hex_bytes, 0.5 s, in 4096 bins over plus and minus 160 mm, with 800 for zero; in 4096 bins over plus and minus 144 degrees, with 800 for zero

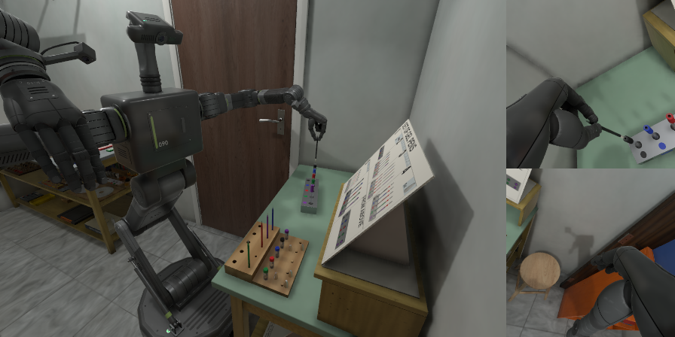R -278 152 341, 0 100 0, 80 0 -61, 96, tips 15 -12 123, 21 106 124, 4 106 125, -13 107 122, -28 104 102. L 287 331 1036, 8 100 -2, -96 9 27, 0, tips 16 -38 124, 16 -54 125, 6 -44 66, -10 -42 59, -22 -41 53. Base. Camera 589, -1 42 91, 100 2 0

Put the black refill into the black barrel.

800800800800800800000800800800800800800800800800800800800800800800804809894800800800FFA800800800800800800800800800800800800800800800800800800
